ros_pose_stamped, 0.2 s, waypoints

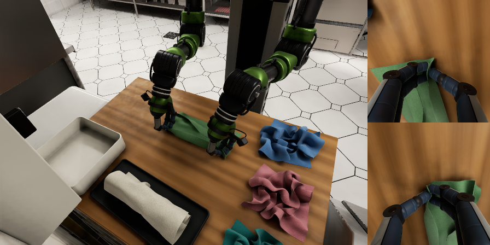R 543 -111 15, -5 0 -100, -100 4 5, 0, tips 0 -5 142, 12 7 144, -12 7 144. L 555 109 16, -4 2 -100, 92 -39 -4, 0, tips 0 9 143, 12 -8 144, -12 -7 144. Base. Camera 960 251 600, -57 -39 -72, -50 87 -7
right_pose: {position: {x: 0.5432, y: -0.1114, z: 0.0151}, orientation: {x: 0.694, y: -0.720, z: -0.017, w: 0.018}}
right_gripper: {position: 0.0000}
right_thumb: {thumb_x: 0.0000, thumb_y: -0.0050, thumb_z: 0.1421}
right_index: {index_x: 0.0115, index_y: 0.0074, index_z: 0.1439}
right_middle: {middle_x: -0.0115, middle_y: 0.0070, middle_z: 0.1439}
left_pose: {position: {x: 0.5553, y: 0.1092, z: 0.0157}, orientation: {x: -0.833, y: -0.554, z: 0.010, w: 0.019}}
left_gripper: {position: 0.0000}
left_thumb: {thumb_x: 0.0000, thumb_y: 0.0088, thumb_z: 0.1430}
left_index: {index_x: 0.0115, index_y: -0.0080, index_z: 0.1443}
left_middle: {middle_x: -0.0115, middle_y: -0.0067, middle_z: 0.1443}
base: {forward: 0.0000, left: 0.0000, turn_left: 0.000}

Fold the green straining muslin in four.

right_pose: {position: {x: 0.5430, y: -0.1118, z: 0.0164}, orientation: {x: 0.694, y: -0.720, z: -0.010, w: 0.011}}
right_thumb: {thumb_x: 0.0000, thumb_y: 0.0131, thumb_z: 0.1315}
right_index: {index_x: 0.0115, index_y: -0.0078, index_z: 0.1370}
right_middle: {middle_x: -0.0115, middle_y: -0.0074, middle_z: 0.1373}
left_pose: {position: {x: 0.5547, y: 0.1101, z: 0.0169}, orientation: {x: -0.833, y: -0.554, z: 0.007, w: 0.014}}
left_thumb: {thumb_x: 0.0000, thumb_y: -0.0121, thumb_z: 0.1311}
left_index: {index_x: 0.0115, index_y: 0.0080, index_z: 0.1373}
left_middle: {middle_x: -0.0115, middle_y: 0.0076, middle_z: 0.1374}
base: {forward: 0.0002, left: -0.0001, turn_left: 0.000}
